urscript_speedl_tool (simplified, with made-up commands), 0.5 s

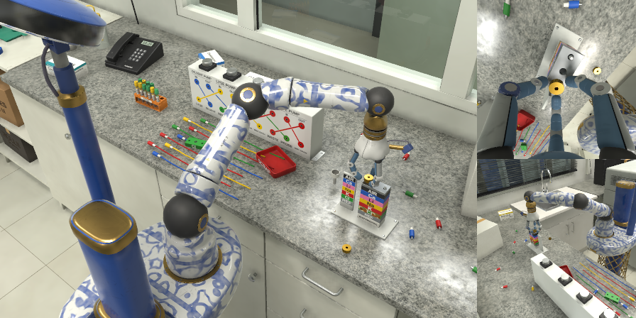R 318 981 1077, 1 100 0, -71 0 -70, 33, tips 0 -24 146, 21 13 147, -22 12 147. Base. Camera 2036, -3 64 77, 100 5 0

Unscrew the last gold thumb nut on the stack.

speedl(in_tool([0.000, -0.001, 0.001, 0.00, 0.00, -0.05]), a=5)
rq_move(214)
set_thumb([0.000, 0.008, 0.000])
set_index([-0.011, -0.006, 0.001])
set_middle([0.010, -0.004, 0.000])
set_base([0.000, 0.000, 0.000])
